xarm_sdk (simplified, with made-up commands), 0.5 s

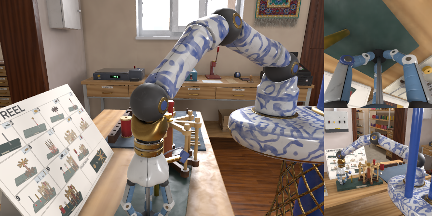R 485 430 43, 2 1 -100, -8 100 1, 24, tips 0 -17 145, 19 10 146, -18 11 145. Base. Camera 425 841 405, 7 -96 -28, -100 -7 0
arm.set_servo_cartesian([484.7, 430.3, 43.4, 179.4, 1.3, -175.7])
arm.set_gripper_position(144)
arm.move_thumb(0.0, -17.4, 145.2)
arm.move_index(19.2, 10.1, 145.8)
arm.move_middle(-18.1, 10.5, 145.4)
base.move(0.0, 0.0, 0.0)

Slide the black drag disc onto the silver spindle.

arm.set_servo_cartesian([484.7, 430.3, 42.6, 179.4, 1.4, -175.7])
arm.set_gripper_position(321)
arm.move_thumb(0.0, -34.9, 146.7)
arm.move_index(29.9, 17.8, 146.5)
arm.move_middle(-30.6, 17.5, 146.5)
